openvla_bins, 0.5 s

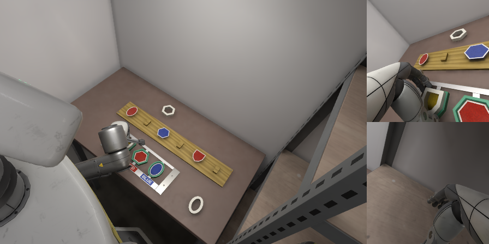R 449 303 644, -10 59 80, 70 -53 48, 104, tips 9 -10 133, 25 112 135, 7 113 135, -11 113 131. L -236 81 958, -11 59 80, 13 81 -57, 57, tips 13 -14 133, 27 -87 135, 7 -87 135, -11 -46 60. Camera 869, 10 -59 -80

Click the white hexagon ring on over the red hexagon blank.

128 128 128 128 128 128 255 128 128 128 128 128 128 128 128 128 128 128 128 141 105 115 127 135 138 162 127 131 128 128 123 128 128 123 128 128 130 135
